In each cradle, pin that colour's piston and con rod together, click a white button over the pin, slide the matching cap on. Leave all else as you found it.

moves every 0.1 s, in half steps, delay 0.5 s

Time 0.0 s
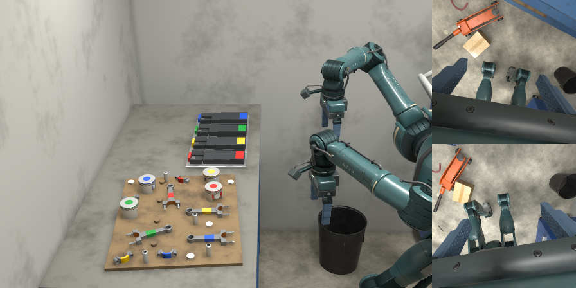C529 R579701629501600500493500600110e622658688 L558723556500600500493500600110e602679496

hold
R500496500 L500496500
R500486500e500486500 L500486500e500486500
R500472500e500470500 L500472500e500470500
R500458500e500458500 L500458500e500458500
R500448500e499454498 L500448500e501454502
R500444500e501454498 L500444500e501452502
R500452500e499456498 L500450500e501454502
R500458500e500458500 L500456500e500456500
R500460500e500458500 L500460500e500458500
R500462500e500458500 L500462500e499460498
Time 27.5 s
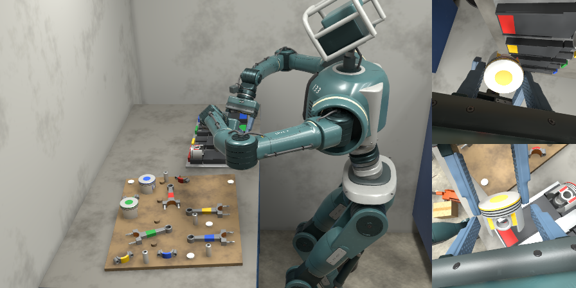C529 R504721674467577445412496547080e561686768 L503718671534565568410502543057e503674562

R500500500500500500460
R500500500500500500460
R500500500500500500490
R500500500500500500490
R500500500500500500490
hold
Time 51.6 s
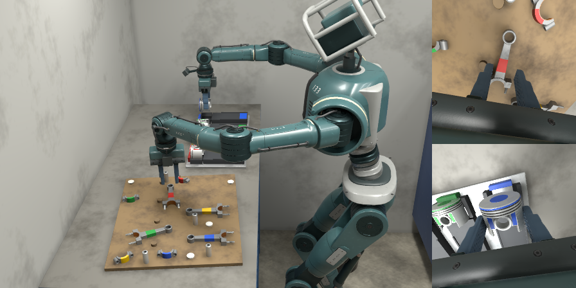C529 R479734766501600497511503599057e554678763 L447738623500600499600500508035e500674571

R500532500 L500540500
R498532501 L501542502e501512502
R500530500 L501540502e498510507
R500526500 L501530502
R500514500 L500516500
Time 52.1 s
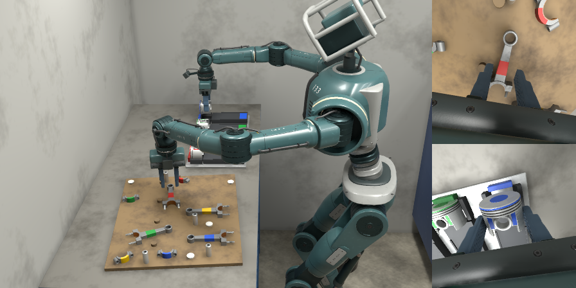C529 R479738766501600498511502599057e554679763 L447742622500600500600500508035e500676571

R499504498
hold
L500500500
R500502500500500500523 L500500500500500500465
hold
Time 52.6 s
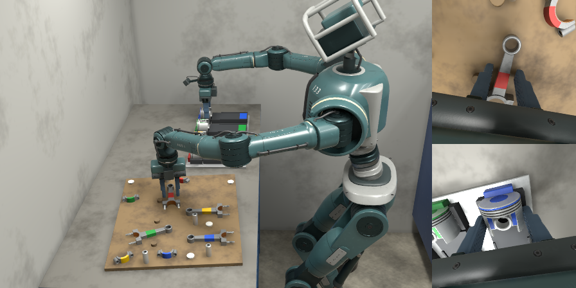C529 R479744766501600498511502599057e553682762 L447750623500600500600500508035e500679572

hold
hold
hold
hold
hold
hold
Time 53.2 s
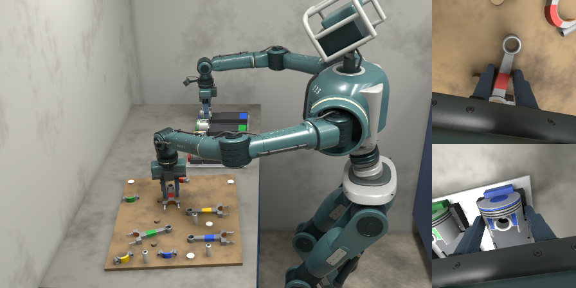C529 R479745766501600498511502599068e553683762 L447750623500600500600500508026e500679572

R500480500 L500480500
R504458499e502476506 L501456502
R518434497e519462519 L507426508500494500500
R538424495500502500500 L517410522500484500500
R569428491500504500500 L536414548500468500500
R593440488502506499500 L554432573502452499500
R611454487502506499500 L568458592502440499500e494470533
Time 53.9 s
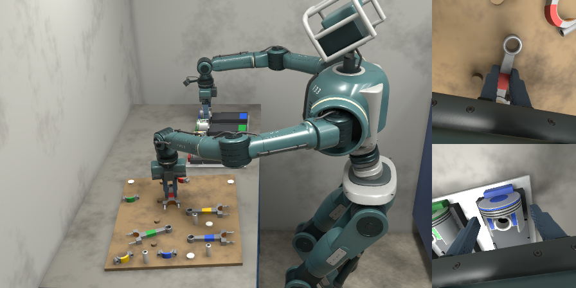C529 R479742766501600498511502599080e554681762 L447748623500600500600500508017e500677571

R616466483500508500500 L574478599499432498500
R618472483500508500500 L577494600501426498500
R619474484500508500500e603492529 L575498600501424498500
R619474484499508498500 L577498602501424498500
R620476482499510498500 L577500602501426498500
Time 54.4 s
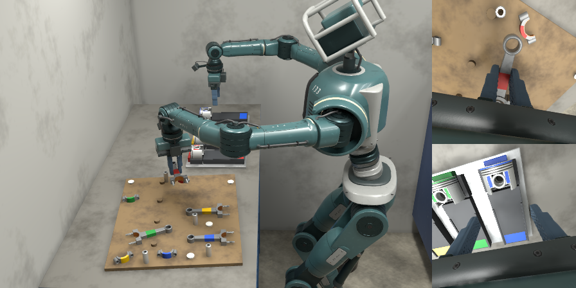C529 R495725763500600499514501599080e571673774 L456729634500600501594500534017e499668574

R620474482499508498500 L575506602501430498500e499492578
R616474483500508500500 L574516597501438498500e502496581
R605478487500506500500 L560534578500452500500e503508572
R592482486499504498500 L545552557500464500500e502526556
R568484490 L522554531502480499500e501528529
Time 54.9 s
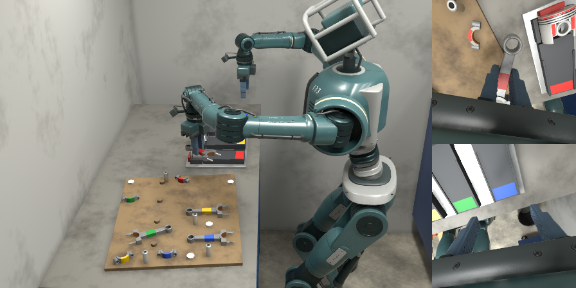C529 R525718759500600500521500598080e599673782 L475727660501600501554499584017e497666590

R546488492499502498500 L508542512e500520513
R524494497 L498522501
L499508498
R500500500
hold
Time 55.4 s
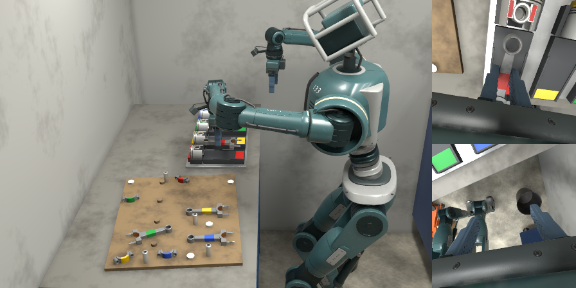C529 R552712755500600501526500596080e621675780 L491736681501600502512498599017e498669607

L500500500
L500512500
L498522501
L490524501
L482514501
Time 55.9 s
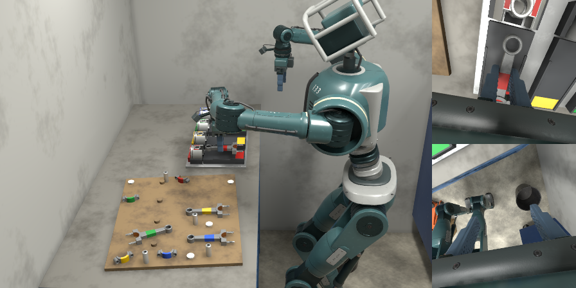C529 R556711754500600500527500596080e624676780 L491740681501600503511497599017e498670607

L475506501
L473500502
L472498504
L472498504
L474500504
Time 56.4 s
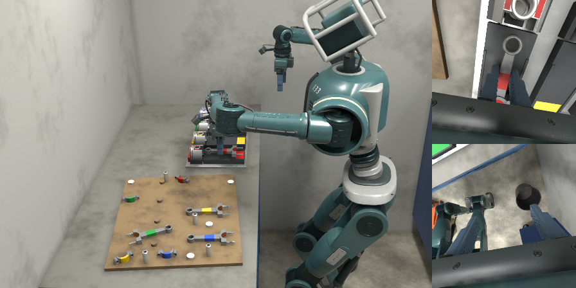C529 R556711754500600500527500596080e624676780 L490744681501600502511497599017e498673607

L475500501
L485498500
hold
hold
L498500501500500500518
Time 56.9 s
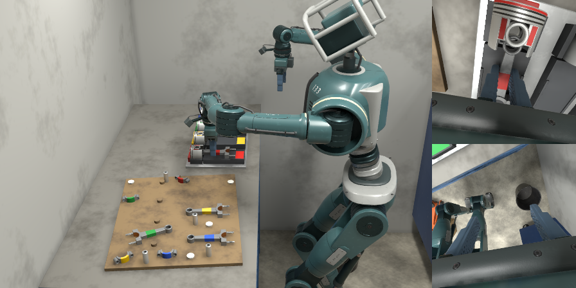C529 R556711754500600500527500596080e624676780 L483745682501600502511497599017e498675609

hold
hold
hold
hold
hold
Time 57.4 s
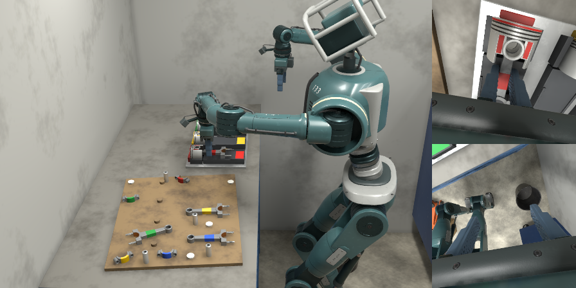C529 R556711754500600500527500596080e624676780 L480745682501600502511497599021e498675610

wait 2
L500478500500500500497
L500452494e500468492
L499430469500498500500
L499426435500496500500
L497442401500492500500
L497466375498488501500e502472378
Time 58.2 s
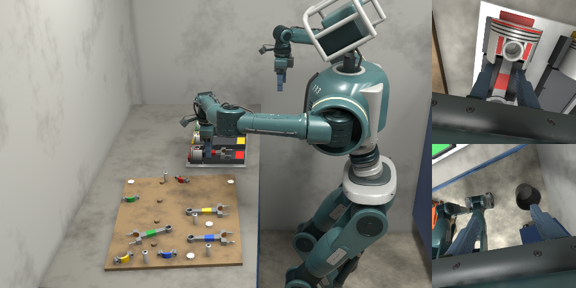C529 R556711754500600500527500596080e624676780 L480745682501600502511498599035e498675610

L498488363498486499500e511482373
L497496361498484499500
L497500361499482498500
L496502359498482499500
L498502358498482499500e551508382
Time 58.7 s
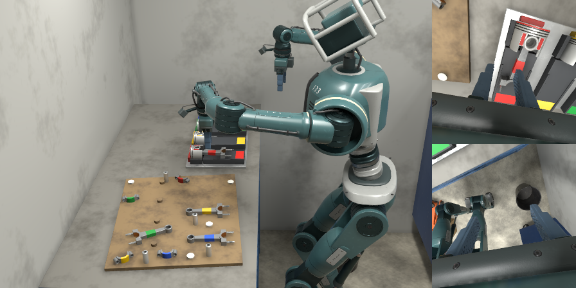C529 R556711754500600500527500596080e624676780 L480730670501600503508497600032e497666597

L497502361498482501500e560508389
L497500361498482501500e569506397
L499502360498482499500
L497500361498482499500
L497502361498482499500
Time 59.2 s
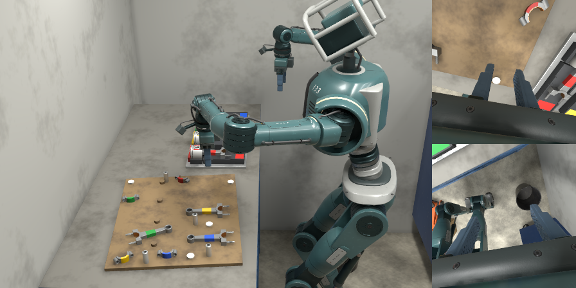C529 R556711754500600500527500596080e624676780 L479728635501600502493498600032e504665564

L497500361498482501500
L499500362498484501500
L499500360498484501500
L498504365498486499500
L497510373498488499500
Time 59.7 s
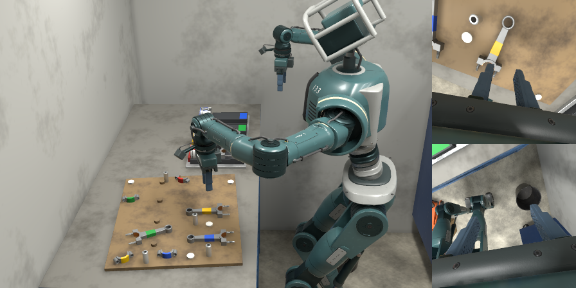C529 R556711754500600500527500596080e624676780 L479728599501600501478499597032e522668537

L498518390500492500500
L498528425500496500500
L500532460498498501500
L500522487
hold
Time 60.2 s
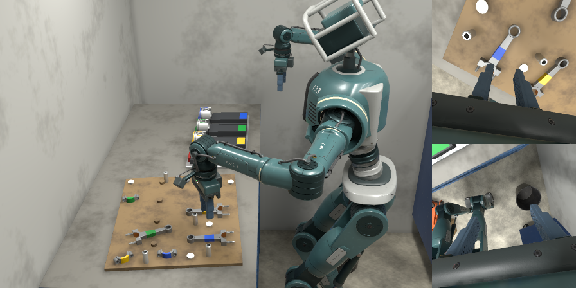C529 R556711754500600500527500596080e624676780 L478729559501600500463500593032e544676522

hold
hold
hold
L499518502
L501536504
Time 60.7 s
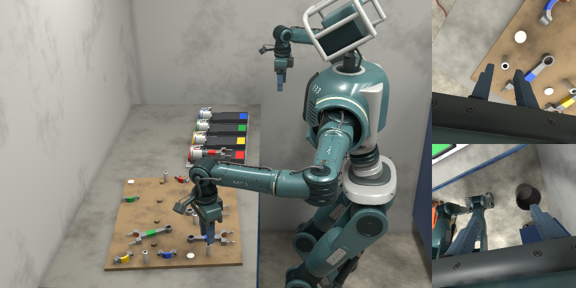C529 R556711754500600500527500596080e624676780 L478735546501600500460500592032e548677521

L501544504
L501538502
L500522500
L500508500
hold
hold
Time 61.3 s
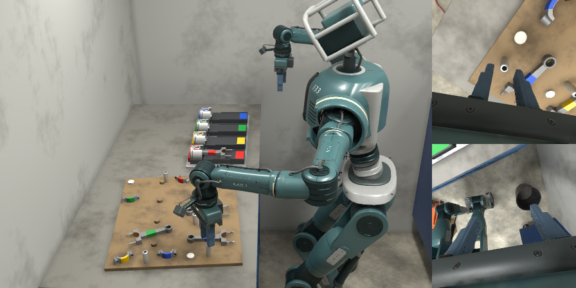C529 R556711754500600500527500596080e624676780 L478738546500600500460500592032e548677521

L500500500500500500468
hold
hold
hold
hold
hold
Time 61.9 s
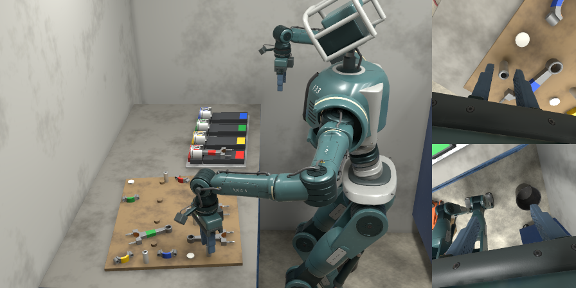C529 R556711754500600500527500596080e624676780 L478743547500600500460500592032e548677521

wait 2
L500480500
L501454502
L500426515500502500500
L499412532500504500500
L493418567500506500500
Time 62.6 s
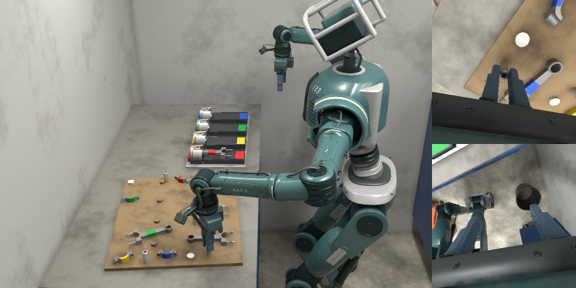C529 R556711754500600500527500596080e624676780 L478743547500600500460500592015e548677521

Re498500501 L493436599499510498500e450474522
L491464622499512498500
L491482628500514500500
L492498632502516499500
L490500631502516501500
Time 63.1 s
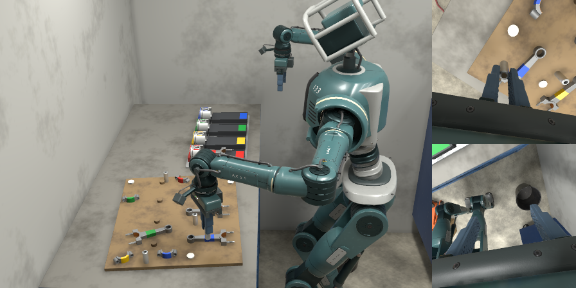C529 R557711754500600500527500596080e624676780 L478726553500600500462500592015e546676522

L491500633502516501500e425472563
L492500632500516500500e424472574
L492500630500516500500e427478581
L492500630502516501500e433480588
L490498631502518501500
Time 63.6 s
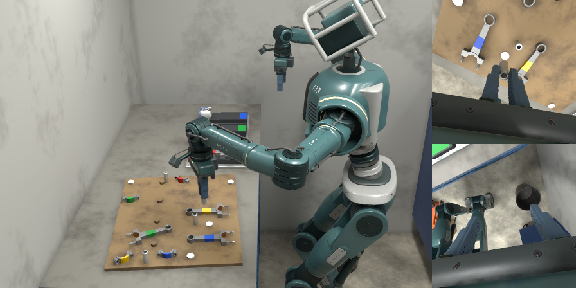C529 R556711754500600500527500596080e624676780 L476721582501600499473501596015e531670530

L492500630502518501500
L492500632500516500500
L492500630500516500500e458490615
L492500630501516502500
L490498631502514501500
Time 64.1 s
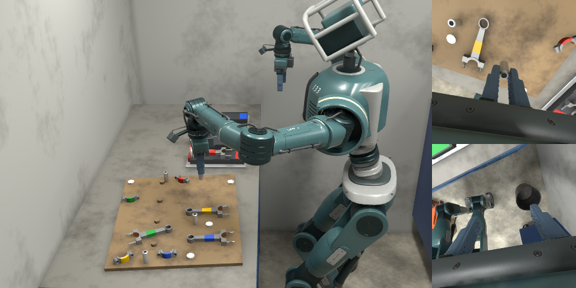C529 R556711754500600500527500596080e624676780 L474721617500600500487500599015e512664549

L490500631502514501500
L491502628501512502500
L492508617501510502500e506508622
L493514600501508502500
L493522567
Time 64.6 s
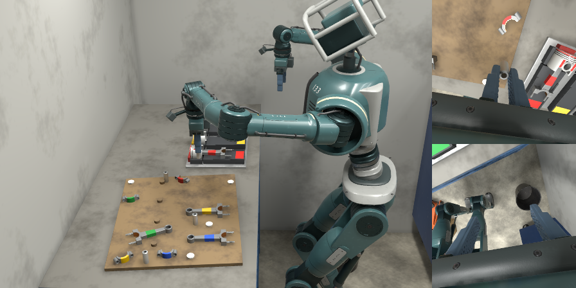C529 R556711754500600500527500596080e624676780 L471721651500600500502500600015e500661578

L497526537
L495518512
hold
L499500498
hold
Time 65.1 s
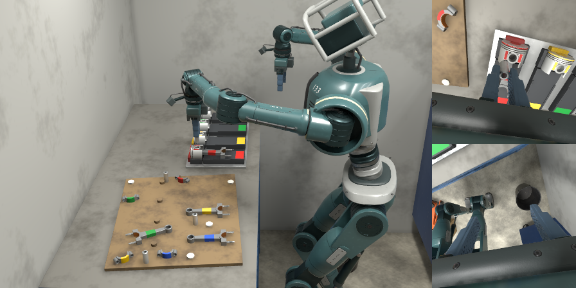C529 R556711754500600500527500596080e624676780 L469723681500600500511500599015e499664610

hold
L499510498501500498500
L500520500
L500526500
L500526500
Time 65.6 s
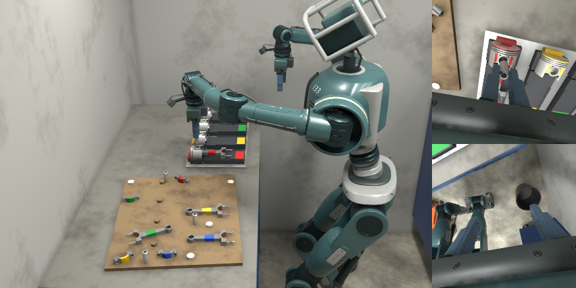C529 R556711754500600500527500596080e624676780 L469726683499600500511500599015e500667615

L500526500
L500528500
L500526500
L500522500
L500514500
